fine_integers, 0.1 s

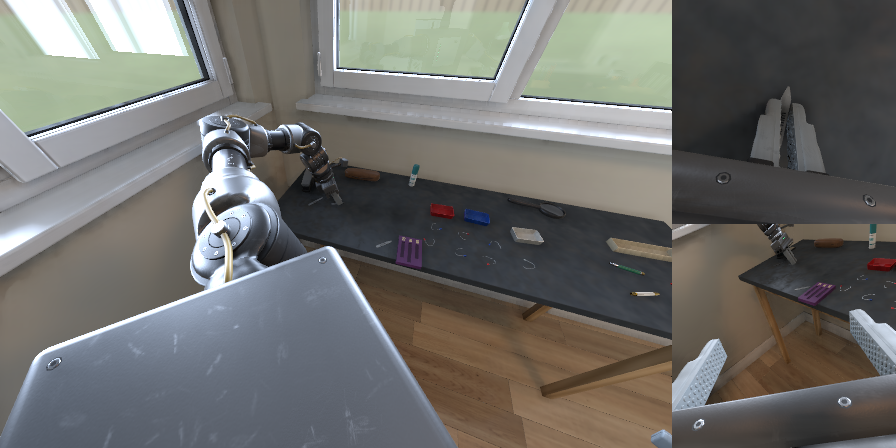R 471 -73 988, -14 97 -22, 99 13 -4, 110. L 397 697 775, 39 -10 -92, -26 -97 0, 8. Camera 85 73 1329, 31 64 -70, 90 -43 0
47148,-7255,98846,-12756,-14091,-9747,11000,39705,69681,77500,29996,-3911,6298,797

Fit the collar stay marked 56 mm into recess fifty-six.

47182,-7136,98847,-12757,-14097,-9737,11000,39631,69736,77680,30001,-3898,6213,33
